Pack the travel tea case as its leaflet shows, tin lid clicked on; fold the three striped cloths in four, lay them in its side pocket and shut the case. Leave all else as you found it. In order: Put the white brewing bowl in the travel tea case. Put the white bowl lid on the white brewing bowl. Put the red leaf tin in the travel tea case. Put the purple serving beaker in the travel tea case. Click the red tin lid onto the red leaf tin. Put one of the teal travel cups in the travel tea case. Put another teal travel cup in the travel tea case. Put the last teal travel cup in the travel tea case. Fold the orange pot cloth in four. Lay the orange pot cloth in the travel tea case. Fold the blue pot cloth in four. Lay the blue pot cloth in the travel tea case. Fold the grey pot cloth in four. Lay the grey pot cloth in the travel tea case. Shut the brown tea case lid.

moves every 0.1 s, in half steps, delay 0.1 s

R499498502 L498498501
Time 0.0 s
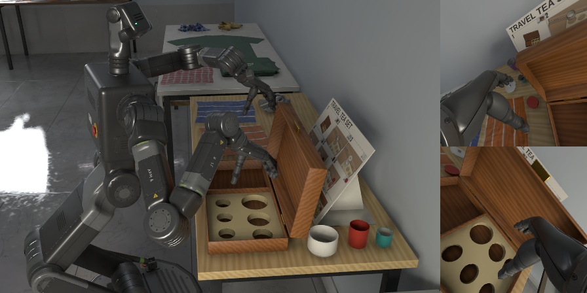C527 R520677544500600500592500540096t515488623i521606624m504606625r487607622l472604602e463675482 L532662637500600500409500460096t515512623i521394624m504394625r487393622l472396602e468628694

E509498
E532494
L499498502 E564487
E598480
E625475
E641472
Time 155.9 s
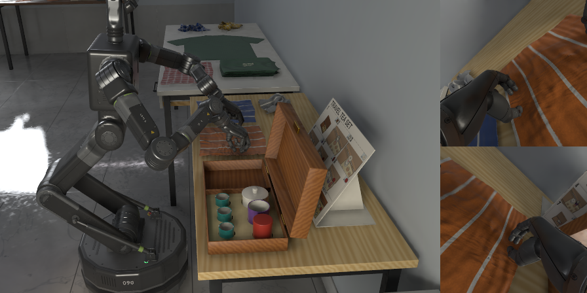C527 R514717665500600501600500504010t516538621i523562624m506563623r491540559l479539554e445687600 L510717720501600499400501496036t515478624i524426625m506429625r490460566l479461559e459666795

Rt500503500i500497500m500497500l500501498 L498500502i500498501
R498498500 Lm500497501
R498494502t500498501i500500501m500500501r500500502l500500501 L498496502
R498490502t499492502i501504501m500503501r500499504l500499503 L498494502t501502500i500499500
R498488502t499489503i501505501m500505502r499500507l500499506 L500490502t501501500
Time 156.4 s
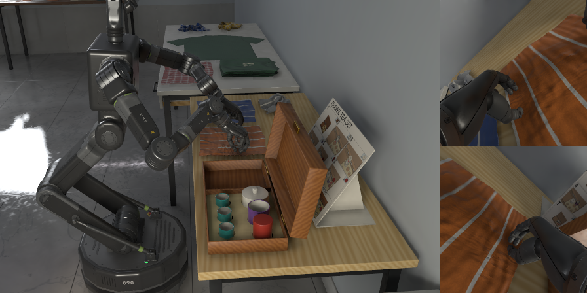C527 R514717665500600500600500504008t516538622i523561625m506561624r491540559l479539553e446687600 L510716720500600500400500496041t515481624i524425626m506426626r490460566l479461559e459665795

R498486500t499490502i501505501m500505501 L498488502
R496488500t500491501i500506500m500506500 L496488502i500501499m500500499
R494490502t500496500i500502500m500502500r500500502l500500502 L494492500t500502500i500498499m500497499
R490494501t500493500i500507500m500506500r500500502 L494494500t499505500i500495500m500494500
R488496501500498498500t500498500i500502500m500502500 L492496502500498500500t499503500i500497500m500497500
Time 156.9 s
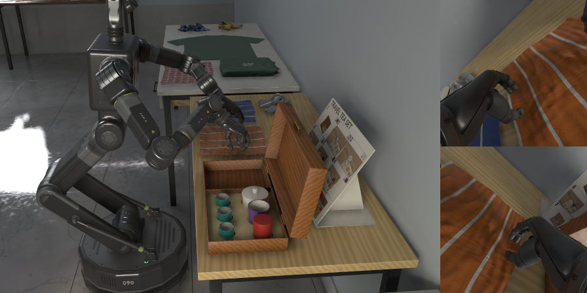C527 R513714665500600500600500504027t515526624i524568625m506568625r490540565l478539559e446686600 L509715720500600500400500496045t515483624i524423625m506423625r490460566l479461559e460665795

R488498501t500493500i500507500m500507500 L490496503t500507500i500493500m500494500
R488498501t500498500i500502500m500502500 L488498501t500502500i500498500m500498500
R490500501t500493500i500507500m500507500 L490500501t500507500i500493500m500493500
R492500502t500489500i500511500m500511500 L492502502t500507500i500493500m500493500
R494500502t500485500i500515500m500515500 L496502502t500507500
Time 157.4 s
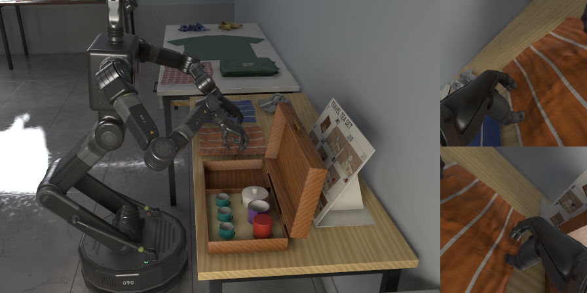C527 R511715666501600500600499505046t515517624i524578625m506578625r490540566l478539559e444687599 L507715720500600500400500495061t515491625i524415625m506415625r490460566l479461559e459665796

Rt500488500
hold
hold
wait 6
R500502500 L498502500
R500506500 L498506500
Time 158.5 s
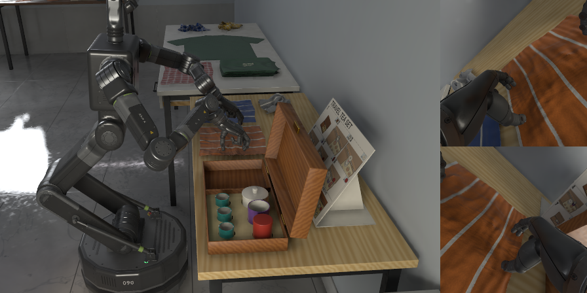C527 R510715666501600500600499505069t515505624i524588625m506588625r490540566l478539559e444687599 L507715720500600500400500495068t515495625i524412625m506412625r490460566l479461559e459665796

R498510500 L498508500
R498508502 L498508500
R498508502 L498506502
R498508502 L498506502
R498510500 L498508502
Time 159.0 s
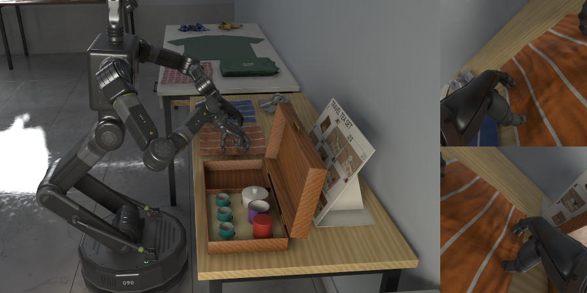C527 R511717666501600500600499505069t514505624i524589625m506588625r490540566l478539559e444687599 L507717720501600500400501495068t515495625i524412625m506412625r490460566l479461559e459666795

L500508502502498500500
hold
Rt501501500
L498508502500500500500m500499501
Rm500501501
Lt501499500
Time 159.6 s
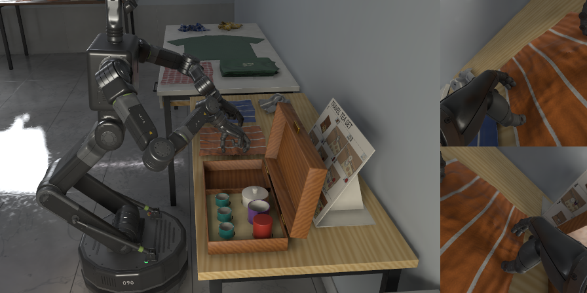C527 R511717666501600501600499505069t514504624i524589625m506588625r490540566l478539559e444687599 L507717720501600500400501494069t514495624i524412625m506412625r490460566l479461559e459667795

hold
Rt501503501i500499500m500500501 Lt501499500i500501500
Rt501507500i500495500m500495500 Lt501495500i500505500m500505500
Rt501506500
Ri500495500 Lt500494500i500505500
R498508500t500506500i500495500m500495500 Li500505500m500505500
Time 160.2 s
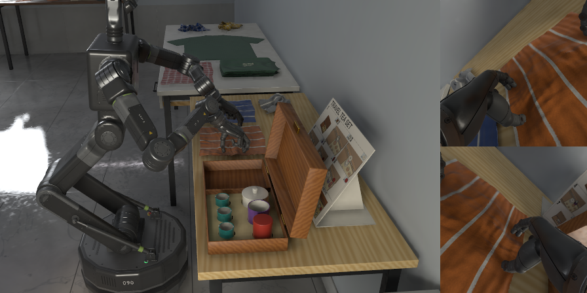C527 R511717666501600501600499505064t515506624i524584625m506585625r490540566l478539559e444687599 L507717720501600500400501494064t515494624i524416625m506414625r490460566l479461559e459667795

Ri500495500m500495500 Lt500494500i500505500m500505500
Rt500507500i500495500m500495500 Li500505500m500505500
Ri500495500m500495500 Lt501494500i500505500m500505500
Rt501507500i500495500m500495500 Lt501494500i500505500m500505500
R498510500i500495500m500495500 Lt501494500i500505500m500505500
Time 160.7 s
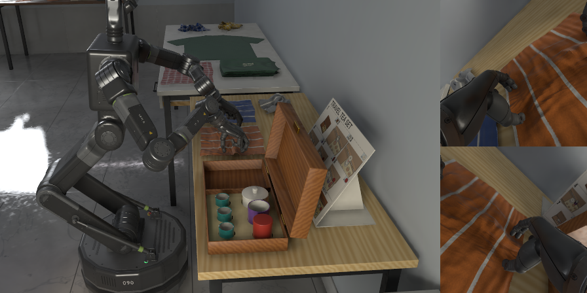C527 R511717666501600501600499505054t514509624i524577625m506579625r490540566l478539559e444687599 L507717720501600500400501494055t514491624i524422625m506420625r490460566l479461559e459667795

Rt501506500i500495500m500495500 Lt501494500i500505500m500504500
R498508500t501506501i500495500m500496501 Lt501494500i500505500m500504500
Ri500495500m500496501 Li500505500m500504500
Rt501506500i500495500m500495500 Lt501494500i500505500m500504500
R500510500i500495500m500494500 Li500505500m500504500
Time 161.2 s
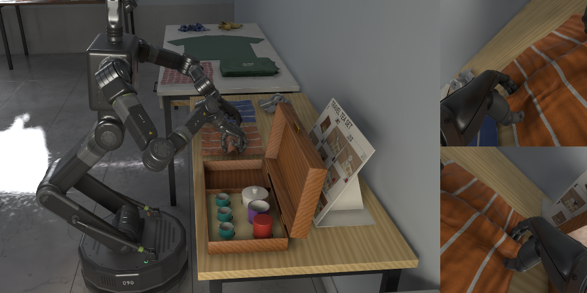C527 R510717666501600501600499505045t514512625i524570625m506573626r490540566l478539559e444687599 L507717720501600500400501494044t515487624i524428625m506426625r490460566l479461559e459667795

Rt501506500i500495500m500494500 Lt500495500i500505500m500504500
Rt500506500i500495500m500495500 Lt500495500i500505500m500504500
R498508500t500506500i500495500m500495500 Lt500495500i499506500m500504500
Rt500507500i500495500m500495500 Lt501495501i499506500m500504501
Ri500495500m500495500 Lt501495501i500506500m500504501
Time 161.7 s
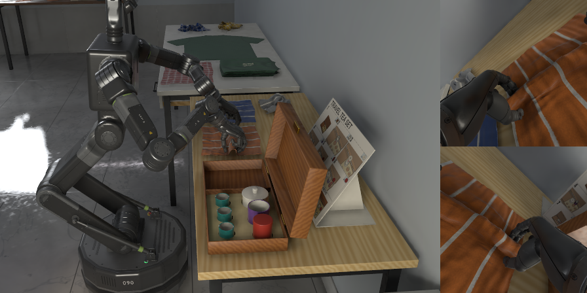C527 R510717666501600501600499505033t514516624i524563626m506565625r490540566l478539559e444687599 L507717720501600500400501494033t514482624i524435626m506432625r490460566l479461559e459667795

Rt501507500i500495500m500495500 Lt501494500i500506500m500505500
Rt501507500i500494500m500495500 Lt501493500i500506500m500506500
Rt501507500i500494500m500495500 L500508502t501492500i500506500m500506500
Rt500508500i500494500m500495500 Li500507500m500505500
Rt500508500i500494500m500495500 Lt501492500i500507500m500506500
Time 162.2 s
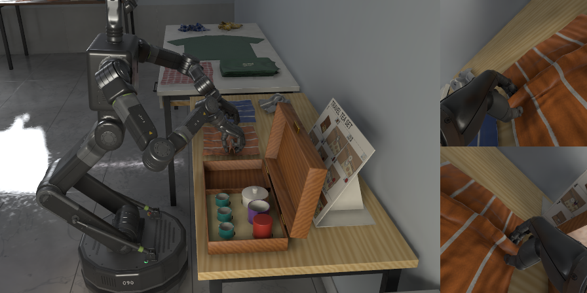C527 R510717666501600501600499505021t515520625i524554626m506557626r490540566l478539559e444687599 L507717720501600500400501494020t514477625i524443626m506440626r490460566l479461559e459667795

Rt500508500i500494499m500494500 Lt501491499i500507499m500505500
Rt501509500i500495499m500494500 Lt500491499i499507498m500505500
Rt501509500m500494500 Lt500492499m500506499
Rt501506499m500499499 Lt500493500i500503499m500505500
Rt502523493i497491496m499491495r500500498l501500499 Lt501493500m500505500
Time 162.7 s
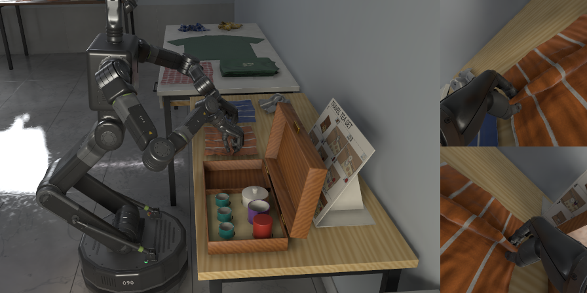C527 R510717666501600501600499505005t515528625i524547625m506549626r490540566l478539559e444687599 L507717720501600500400501494004t514469625i524452625m506449625r490460566l479461559e459667795

Rt504536484i494485492m498484490r500500497l501501497 Lt501492499m500504500
R502506500t506541479i492482490m497481488 Lt502487497i498503499m499504498
Rr500500497l501501497 Lt503472489i495512495m498511493r500500498l500500498
R500508500r500500497l501500498 Lt506459480i493518491m497517489r500500497
Rt506540479i492482490m497482488l500500498 L502506504t506457476i493520489m497518487l501500497
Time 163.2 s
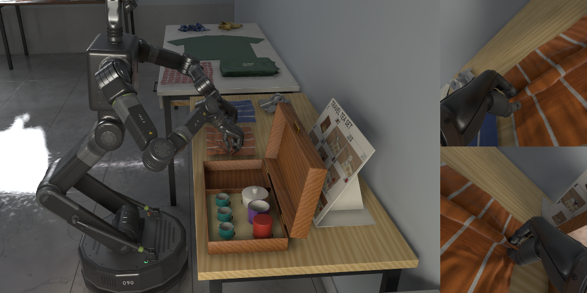C527 R510717666501600501600499505000t515534624i524546624m506547624r490540562l479540556e444687599 L507717720501600500400501494000t514466625i523453625m507453625r490460565l479461558e459667795

Rm497481488r500500497l500500498 Lm496519488r500500497
R500510500l500500498 Lr500500497l501499498
Rt506541479r500501497l500501498 L502508502t506458477l500500498
Rl500501498 Lr500500497l500500498
Rr500501498 Ll500500498
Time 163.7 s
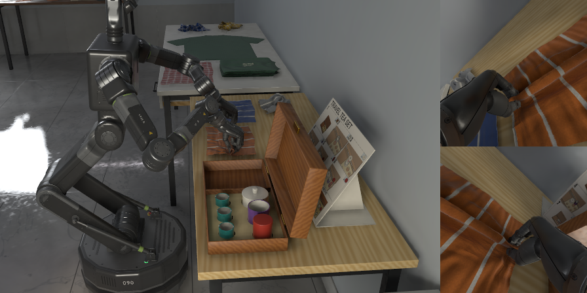C527 R511717666501600501600499505000t515534624i524546624m506546625r490541558l478540553e443687599 L507717720501600500400501494000t515464624i524452625m507453625r491460561l479460555e459667795

R500508500r500501498l500501499 Lr500500497l500499498
Rl500501499 Lr499499498l500499498
R500510500r500501499 Ll500499498
Rr500502499 Lr499499499
Lr500499499l500499499
hold
Lr500499499
Lr500498499
R500508500
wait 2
R500500500 L500502502
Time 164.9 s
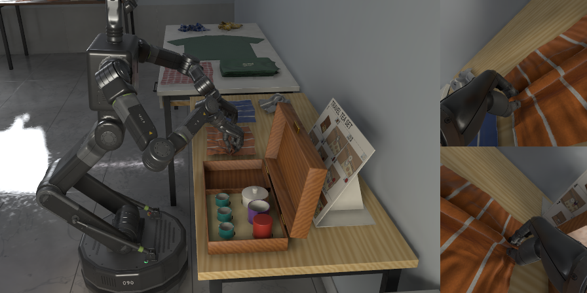C527 R511717666501600500600499505000t515534624i524546624m506546625r490543556l478542551e444687600 L507717720501600500400501494000t515464624i524452625m507453625r490457556l478458551e459667795

R500492500 L502492504
R502478498 L504478504m497519487
R502464498 L504464502
R504456498 L502456502
R506456500 L504458502
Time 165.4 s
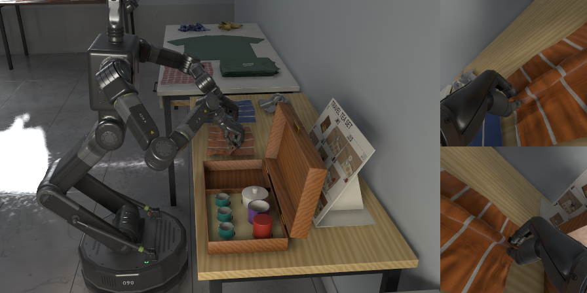C527 R511711666501600501600499505000t515534624i524546624m506547625r490543556l478542551e446686600 L508711720501600500400501494000t515464624i524452625m506453625r490457556l478458551e460664795

R508460500 L508460504
R512462501 L512462503
R516462499 L516462503
R520462499 L520464503e510476499
R522466499 L522466503e510474499
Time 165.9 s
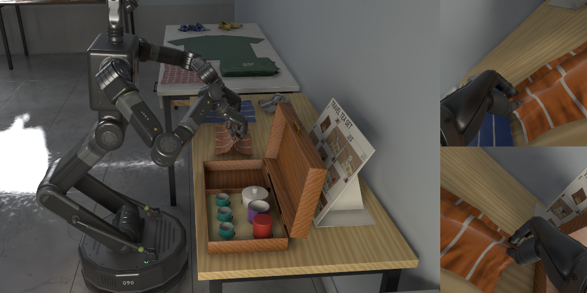C527 R515702666501600501600499505000t515534624i524546624m506547625r490543556l478542551e451683602 L511702721501600500400501494000t515464624i524452625m506453625r490457556l478458551e462660795

R524466501 L524468505
R524466499 L524468505
R524466499 L526466506
R524466499 L526466504
R524468499 L526468506
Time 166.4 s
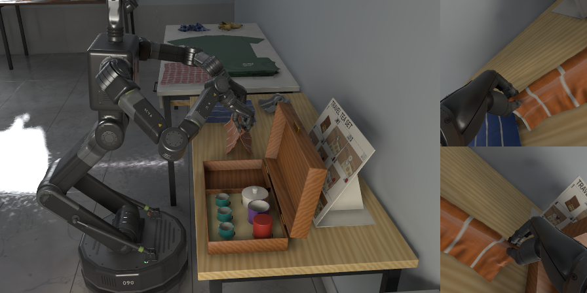C527 R521694666501600500600499505000t515534624i524547624m506547625r490543556l478542551e457679605 L518694721501600500400501494000t515464624i524452625m506453625r490457556l478458551e464655794

R522470499 L522470505
R520472499 L520474505
R514478499 L514478503
R510486499 L510484505
R504492498 L506492504
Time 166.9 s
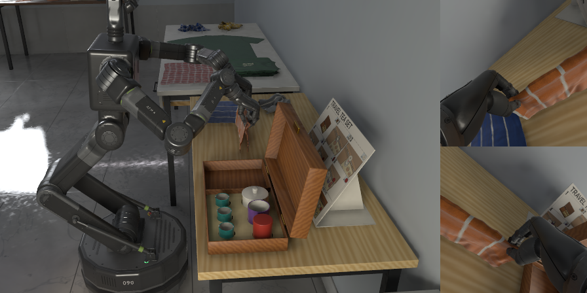C527 R526688666501600500600499505000t515534624i524547624m506547625r490543556l478542551e460676607 L523688721501600500400501494000t515464624i524452625m506453625r490457556l478458551e466652792

hold
hold
hold
hold
L498500504
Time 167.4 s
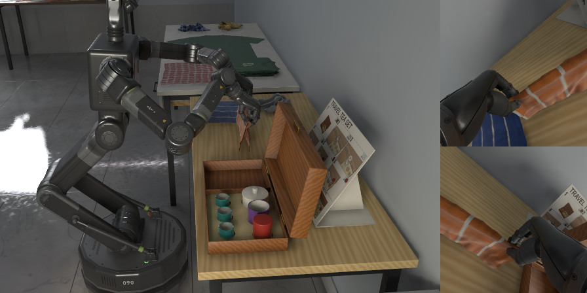C527 R526688666501600501600499505000t515534624i524547624m506547625r490543556l478542551e461676607 L523688721501600500400501494000t515464624i524452625m506453625r490457556l478458551e466652792

hold
hold
hold
hold
hold
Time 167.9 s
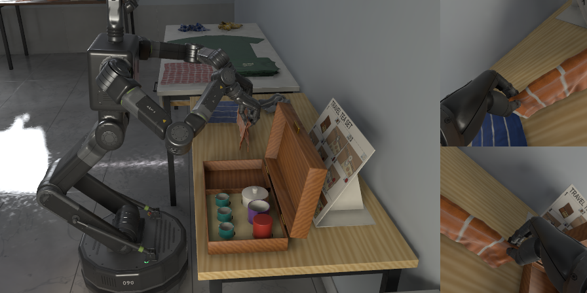C527 R526688666501600501600499505000t515534624i524547624m506547625r490543556l478542551e461676607 L523688721501600500400501494000t515464624i524452625m506453625r490457556l478458551e466652792

hold
hold
R494502498 L492502504
R488506497 L486506503
R480512499 L480512501
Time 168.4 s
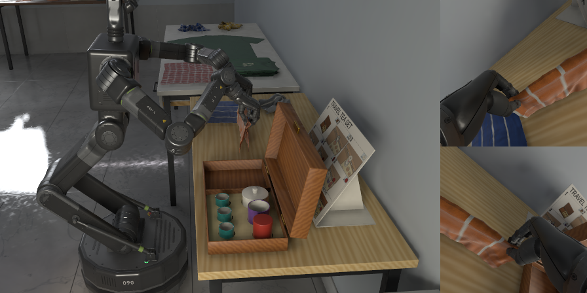C527 R525688666501600501600499505000t515534624i524547624m506547625r490543556l478542551e460676607 L522688721501600500400501494000t515464624i524452625m506453625r490457556l478458551e466652793

R474516498 L474516500
R470518498 L470518500
R470518498 L470518500
R470516498498500496500 L470516500500500496500
R470516498498498492500 L470516500500500492500e491508511
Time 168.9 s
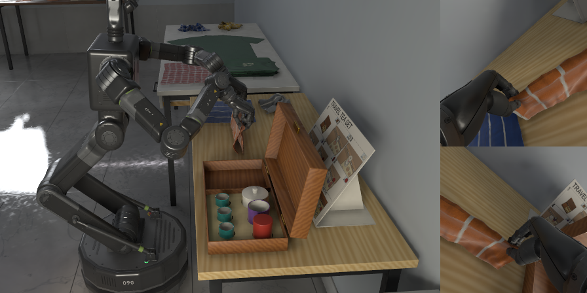C527 R519693666502600500600498505000t515534624i524547624m506547625r490543556l478542551e456679604 L516693721502600500400502494000t515464624i524452625m506453625r490457556l478458551e464655794

R468516498501498490500 L468516500501500490500
R468516498501500490500e472510474 L468516500501500490500
R468516498501500488500 L468516498501500490500
R468516496499500488500 L468516498501500488500
R468518498499500488500 L470516500501500488500
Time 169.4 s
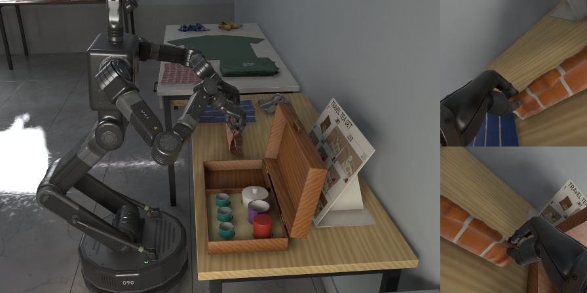C527 R512697666511599500599489506000t515534624i524546624m506547625r490543556l478542551e449682599 L509697720511599501401511494000t515464624i524452625m506453625r490457556l478458551e462658796

R470518498501500488500 L470518500501502488500
R472520498501500488500 L472518500501500488500
R472520498501500488500 L472520500501500488500
R472522498501500488500 L472520500501500488500
R472520498501500488500 L472520500501500488500
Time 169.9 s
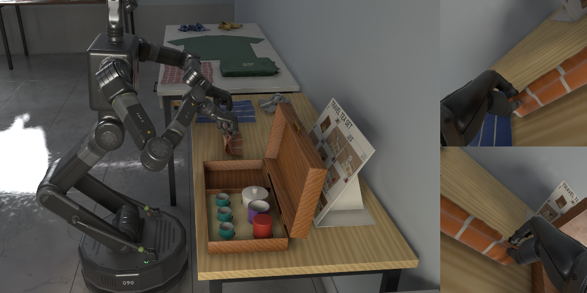C527 R506702665522598501597478505000t515534624i524546624m506547625r490543556l478542551e440685595 L502702720522598501403522495000t515464624i524452625m506453625r490457556l478458551e459663797

R472520498501500488500 L472522498501500488500
R472522498501500488500 L472522500501500488500e492516500
R474522498501500488500 L474522500501500488500
R474520498501500486500 L474520500501500486500
R474520498499500486500 L472522498501500486500
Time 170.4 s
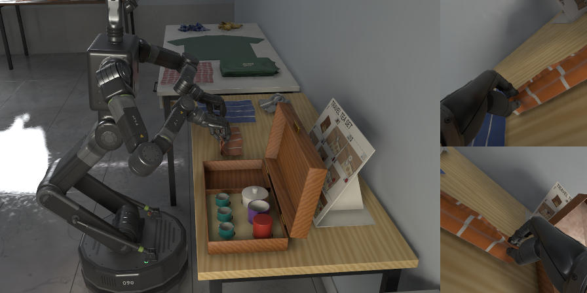C527 R500707665532595502595468505000t515534624i524546624m506546625r490543556l478542551e431688591 L496707720532595502405532495000t515464624i524452625m506453625r490457556l478458551e457668797

R472520498499500488500 L472520500501500488500
R472518498501500490500 L472518500501500490500
R470518498500498492500 L472516500500500492500
R474514498500500492500 L472514498500500494500
R476510499500500494500 L476512501500500494500
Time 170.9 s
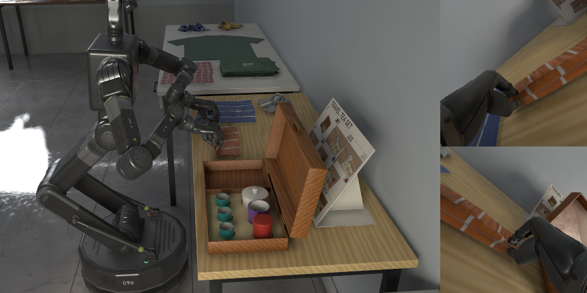C527 R493712664540592502591460505000t515534624i524546624m506546625r490543556l478542551e423690589 L490712719540592502408540495000t515464624i524452625m506453625r490457556l478458551e454674796

R482508499500500496500 L482508501e498506496
R486506499 L486506501500500498500
hold
hold
hold
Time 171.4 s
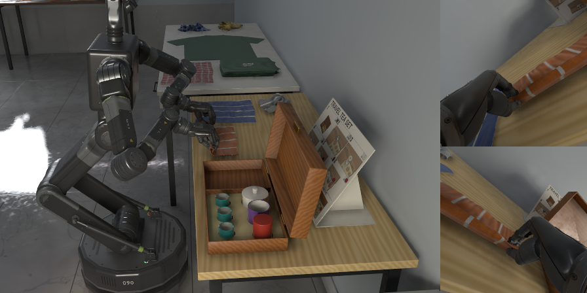C527 R490713664542591502591458505000t515534624i524546624m506546625r490543556l478542551e420690588 L487713719542591502409542495000t515464624i524452625m506453625r490457556l478458551e453675795

Rt505540480 Lt505459478i493519490m497518488
Rt504530487i496491495m499491493r500499502l500499501 Lt503470486i496511495m499509493r500501502l500501501
Rt501508497i501510502m500508499r500498506l501499503 Lt501493496i500491501m500492498r500501504l501502503
Rt500493500i501518502m500517500r500499506l501497506 Lt500510500i501482501m500482500r500502508l501502507
Rt500488501i501519501m502521501r500498508l501498507 Lt500514500i501481500m502479501r500501505l500501504
Rt499485502i499518500m501518501 Lt499516502i500484499m501483502
Rt500493501i499508499m501508501 Lt500507501i500493500m500493501r500500502l500500502
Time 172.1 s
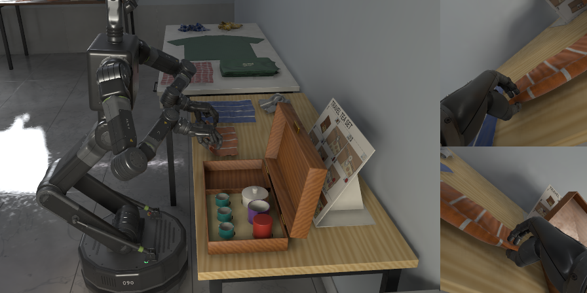C527 R491713664542591502591458505026t515526624i524567626m506568625r490540565l479539558e420690588 L487713719542591503409542495027t515474624i524432625m506432625r490459563l478460556e453675795

Rt500499500i500502499l500500501 Li500499500m500499500
Rm500499500
Ri500499500 Lt500499500m500501500r500500502l500500501
Lr500501501
Lr500501501
Ll501500501
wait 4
R500500502
hold
hold
hold
R496488500e506494496 L496490500
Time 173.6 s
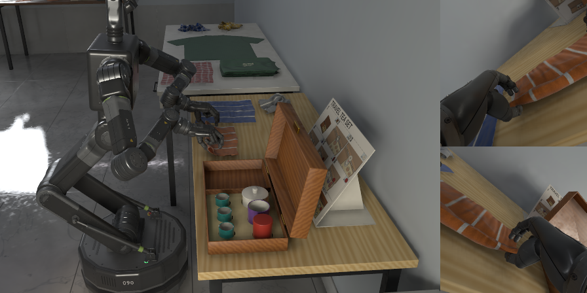C527 R491714664542591502591458505029t515525624i524569625m507569625r490540566l479539559e420690588 L487713719542591502409542495029t515475624i524431625m506431625r490460566l479461560e453675795

R492476500e508492494 L492482500
R490464499e508492494 L490468501
R488460499500498500500e508490494 L488462503
R492462496498492502500 L490460507
R498476494 L493466512500502502500
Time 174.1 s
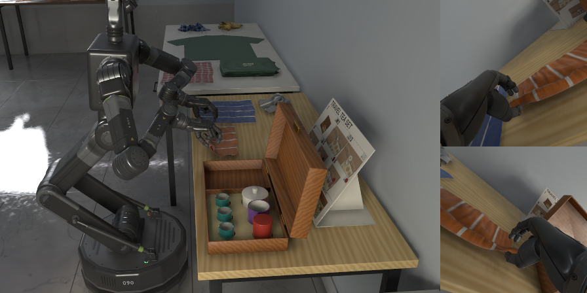C527 R488706664541591502591459507029t515525624i524569625m507569625r490540566l479539559e422687586 L484706719542591502409542495029t515475624i524431625m506431625r490460566l479461560e455673795

R502490496500496502500 L499478510
L500490504
hold
hold
R506496504498494504500 L504496506500500502500
R514492507498486508500 L507494514500500504500
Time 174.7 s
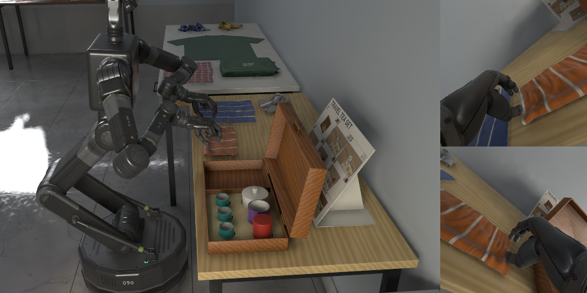C527 R489705663540592503591460509029t515525624i524569625m507569625r490540566l479539559e423685585 L484704720541591502409541496029t515475624i524431625m506431625r490460566l479461560e455672797

R523488509497478512500 L511490523500502506500
R527486512499474514500t500498500i500501500m500501500 L512488527500502508500
R523488515497470514500 L516484529499502510500
R519490517495468510500t500497500i500503500m500503500 L516484531499502510500
R511494521494466506500 L516486529501502510500e492466536
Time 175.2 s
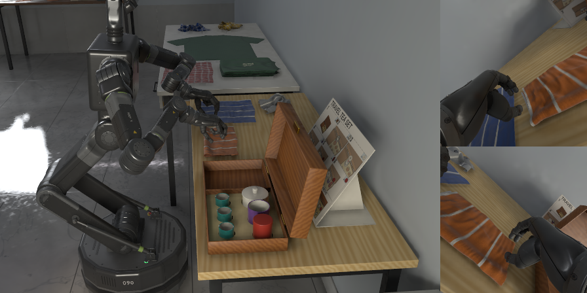C527 R494703666529595508591470529032t515523624i524570625m507570625r490540566l479539559e430677582 L487701726535594501406535497029t515475624i524431625m506431625r490460566l479461560e452666805

R509496523494466506500t500498500i500503500 L514486529501502510500
R505498522494466506500t500497500i500503500m500502500 L514486529499502510500
R503500522494466506500m500502500 L516486531499504510500
R501500520494466504500t500497500i500503500m500503500 L516486529499504510500
R501500520494466504500 L516484529499502510500
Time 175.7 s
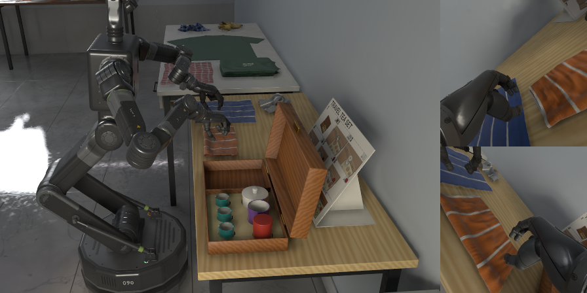C527 R495703672522597510579476556039t515520624i524574625m507574625r490540566l479539559e435672581 L491698733526596501404526499029t515475624i524431625m506431625r490460566l479461560e448659813

R503500520494466506500t500497500i500503500m500504500 L514486529499502510500
R503500522494466506500m500502500 L514486529499502510500
R501500522494466506500t501496500i500504500m500504500 L514486531499502510500
R501500520494466506500t501498500i500502500m500502500 L514486529499502510500t500501500i500499500m500499500
R501500520494466506500t500496500i500504500m500504500 L512486529500504508500
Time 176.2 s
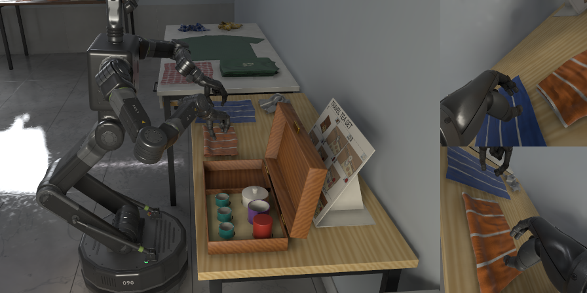C527 R496704677515598509560484578048t515516624i524579625m507578625r490540566l479539559e442668583 L495695741518598500402518501029t515475624i524431625m506431625r490460566l479461560e443653819

R503500520494466504500t500498500i500502500m500502500 L512486529500504508500t500503500i500497500m500498500
R501500520494466504500t500496500i500504500m500504500e533486516 L512488531502504508500t500504500i500496500m500497500
R501500522494466506500i500502500m500502500 L512488531502504506500t500502500i500498500m500498500e481474519
R501500520494466506500t500495500i500504500m500504500 L510488533502504506500t500505500i500496500m500495500
R501500522494466506500t500498500i500502500m500502500 L510488531500504506500t500502500i500498500m500498500
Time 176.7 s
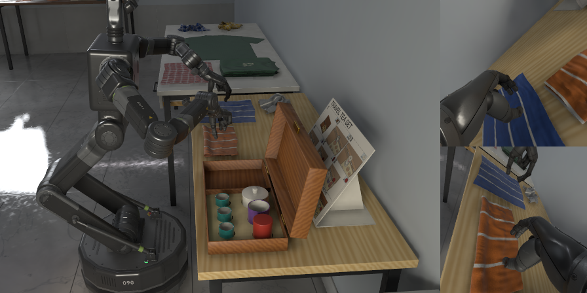C527 R496704682508599507535490593056t515511624i524583625m507583625r490540566l479539559e450665587 L498692748511599500401511504036t515479624i524427625m506428625r490460566l479461560e438647824

R501500520494466504500t500496500i500504500m500504500 L508488531500504506500t500506500i500494500m500494500
R501500522494466504500t500498500i500502500m500502500 L508488531500502506500t500502500i500498500m500498500
R501502522494466506500t500496500i500504500m500504500 L508488531500502506500t500507500i500494500m500493500
R501506524494468506500i500502500m499502500 L508488531500504506500t500502500i500499500m500499500
R501512524494474504500t500497500i500503500m499503500 L510488533502504506500t500507500i500494500m500494500
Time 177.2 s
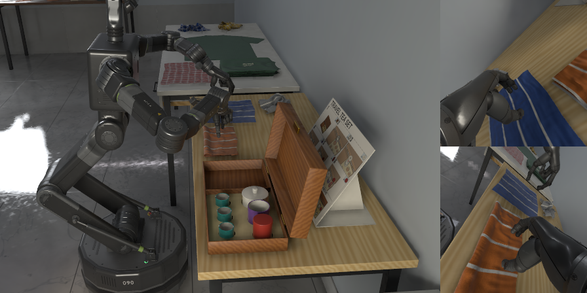C527 R496705687502600503506497600066t515507624i524587625m507587625r490540566l479539559e459666596 L500690756505600500400505507049t515485625i524421626m506421625r490460566l479461560e433644828

R499518524496482502500t500498500 L508488531502504504500t500502500i500498500m500499500
R497524520 L508488527500504504500t500507500i500493500m500493500
R497530516 L505490522500504504500t500502500i500498500m500498500
R498528508500500500500 L505492518500502504500t500506500i500494500m500494500
R498522502 L503494512
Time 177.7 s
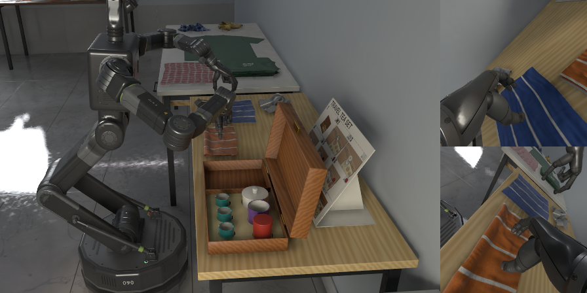C527 R496711692500600501495499600070t515504624i524590625m506590625r490540566l479539559e461669602 L502688763501600500401501511061t515491625i524415626m506415625r490460566l479461560e430642830

R498512500
L498496500502500500500
hold
L498498498
hold
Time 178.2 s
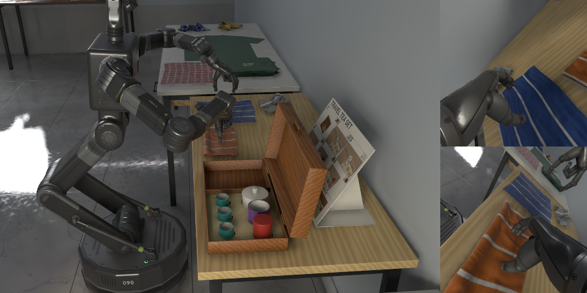C527 R496713693500600501495499600070t515504624i524590625m506590625r490540566l479539559e461670602 L503687764500600501401500511068t515495625i524412626m506412625r490460566l479461560e430642830

hold
hold
R498496496 L496498498
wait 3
R498500498
R494506496
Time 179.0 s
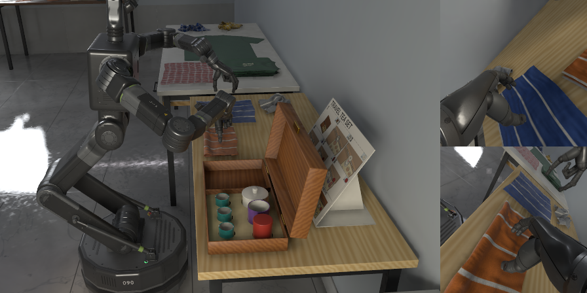C527 R496713692500600501495499600070t515504624i524590625m506590625r490540566l479539559e461670602 L503688764500600501401500511068t515495625i524412626m506412625r490460566l479461560e430642830

R490514493
R492514494
R496512496
R498510498
R498508500
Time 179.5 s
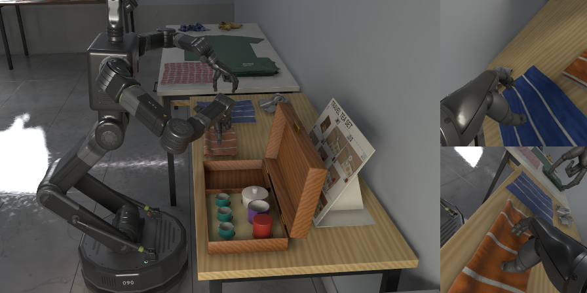C527 R495716691500600501495499600070t515504624i524590625m506590625r490540566l479539559e460671601 L503687764500600501401500511068t515495625i524412626m506412625r490460566l479461560e430642830

R498508500
Rm501501500
R498508498
L500498498
hold
Rm500502501
hold
